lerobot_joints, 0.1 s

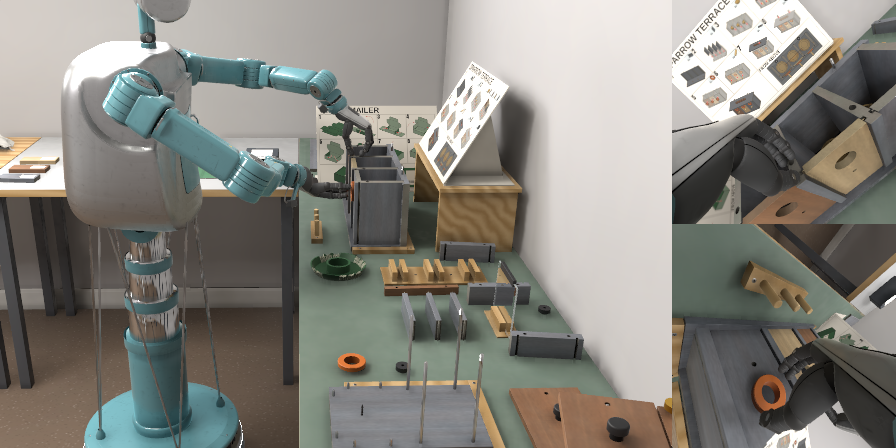R joints 62 12 -97 92 -14 -50 -26, 533 76 150, 100 0 -7, -3 86 -50, 58, tips 15 10 125, 24 84 126, 7 83 125. L joints 78 49 -78 95 52 -65 50, 580 261 209, 0 -1 -100, -100 0 0, 15, tips 15 -32 124, 24 -61 125, 7 -61 125. Torso joints 381. Base. Camera 420 -1833 788, 4 93 -36, 100 -4 2
{"right_j1.pos": 62.1, "right_j2.pos": 11.8, "right_j3.pos": -96.8, "right_j4.pos": 92.1, "right_j5.pos": -14.2, "right_j6.pos": -50.5, "right_j7.pos": -25.7, "right_grip.pos": 61, "right_thumb_x.pos": 14.5, "right_thumb_y.pos": 10.0, "right_thumb_z.pos": 124.8, "right_index_x.pos": 23.8, "right_index_y.pos": 83.7, "right_index_z.pos": 125.7, "right_middle_x.pos": 6.6, "right_middle_y.pos": 83.3, "right_middle_z.pos": 125.4, "left_j1.pos": 77.9, "left_j2.pos": 49.3, "left_j3.pos": -77.6, "left_j4.pos": 94.6, "left_j5.pos": 52.3, "left_j6.pos": -64.7, "left_j7.pos": 50.0, "left_grip.pos": 15, "left_thumb_x.pos": 15.0, "left_thumb_y.pos": -31.5, "left_thumb_z.pos": 124.1, "left_index_x.pos": 23.9, "left_index_y.pos": -60.9, "left_index_z.pos": 125.2, "left_middle_x.pos": 6.7, "left_middle_y.pos": -61.3, "left_middle_z.pos": 125.2, "t1.pos": 380.7, "forward.pos": 0.0, "left.pos": 0.0, "turn_left.pos": 0.0}

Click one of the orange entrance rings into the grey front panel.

{"right_j1.pos": 62.1, "right_j2.pos": 11.7, "right_j3.pos": -96.8, "right_j4.pos": 91.9, "right_j5.pos": -14.1, "right_j6.pos": -50.3, "right_j7.pos": -25.7, "right_grip.pos": 60, "right_thumb_x.pos": 15.5, "right_thumb_y.pos": 10.0, "right_thumb_z.pos": 124.8, "right_index_x.pos": 23.7, "right_index_y.pos": 83.5, "right_index_z.pos": 125.7, "right_middle_x.pos": 6.6, "right_middle_y.pos": 83.1, "right_middle_z.pos": 125.4, "left_j1.pos": 77.1, "left_j2.pos": 49.1, "left_j3.pos": -78.1, "left_j4.pos": 93.9, "left_j5.pos": 51.3, "left_j6.pos": -63.8, "left_j7.pos": 50.3, "left_grip.pos": 0, "left_thumb_x.pos": 16.1, "left_thumb_y.pos": -37.0, "left_thumb_z.pos": 122.9, "left_index_x.pos": 23.9, "left_index_y.pos": -60.9, "left_index_z.pos": 125.2, "left_middle_x.pos": 6.6, "left_middle_y.pos": -61.1, "left_middle_z.pos": 125.2, "t1.pos": 380.2, "forward.pos": -0.1, "left.pos": 0.0, "turn_left.pos": 0.0}
